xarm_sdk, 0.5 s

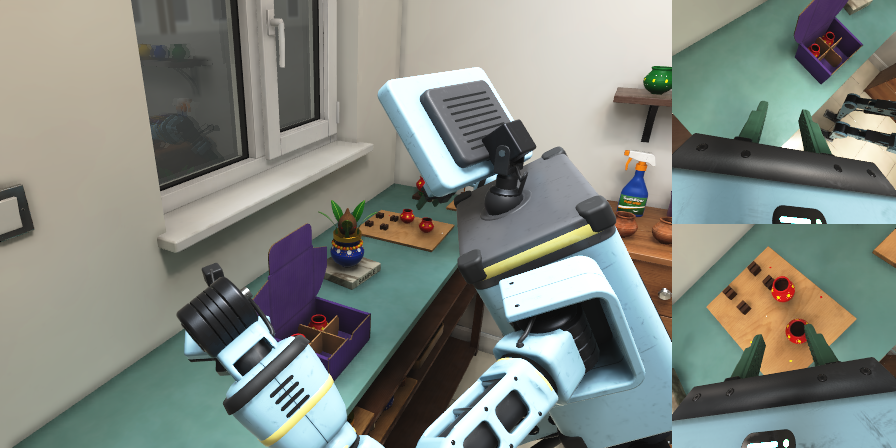R 279 -698 129, 38 -49 -78, -79 -61 0, 56. L 550 340 262, 19 -62 -76, -96 -29 0, 44. Base. Camera 282 919 752, 18 -90 -40, -98 -19 0
right.set_servo_cartesian([278.9, -697.7, 129.5, 179.9, -38.4, -52.5])
right.set_gripper_position(432)
left.set_servo_cartesian([549.7, 339.6, 262.5, -179.7, -40.3, -73.2])
left.set_gripper_position(343)
base.move(0.0, 0.0, 0.0)

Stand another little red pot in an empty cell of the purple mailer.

right.set_servo_cartesian([272.3, -726.8, 87.5, 179.9, -38.8, -53.3])
left.set_servo_cartesian([550.2, 339.6, 262.0, -179.7, -40.3, -73.2])
